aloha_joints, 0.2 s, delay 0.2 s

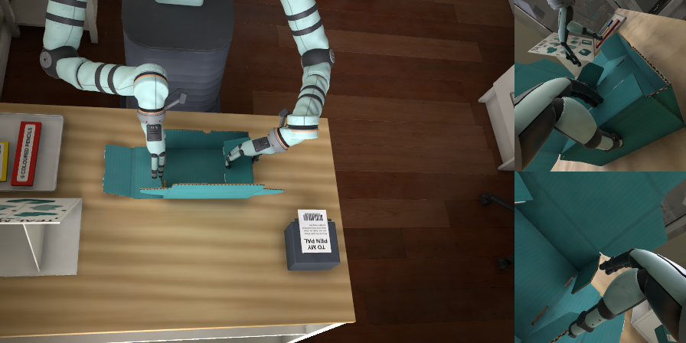R joints 48 22 -37 108 53 -118 90, 520 -56 95, 2 0 -100, 100 5 2, 81, tips 13 -11 103, 18 87 105, 3 90 105. L joints 35 35 -12 94 104 -91 -26, 514 164 65, 11 -18 -98, -20 96 -20, 57, tips 13 -7 105, 18 -75 105, 4 -79 105. Torso joints 208. Base. Camera 1066 -64 1221, -40 21 -89, 7 98 19
[0.607, 0.609, -0.216, 1.645, 1.814, -1.588, -0.458, 0.71, 0.013, -0.007, 0.105, 0.018, -0.075, 0.105, 0.004, -0.079, 0.105, 0.840, 0.377, -0.644, 1.885, 0.926, -2.061, 1.576, 1.00, 0.013, -0.011, 0.103, 0.018, 0.087, 0.105, 0.003, 0.090, 0.105, 0.208, 0.000, 0.000, 0.000]

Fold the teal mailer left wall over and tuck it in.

[0.610, 0.604, -0.230, 1.634, 1.790, -1.590, -0.458, 0.52, 0.013, -0.010, 0.105, 0.018, -0.068, 0.105, 0.004, -0.077, 0.106, 0.830, 0.381, -0.656, 1.873, 0.901, -2.022, 1.562, 1.00, 0.013, -0.010, 0.104, 0.018, 0.088, 0.104, 0.004, 0.090, 0.105, 0.208, 0.000, 0.000, 0.000]
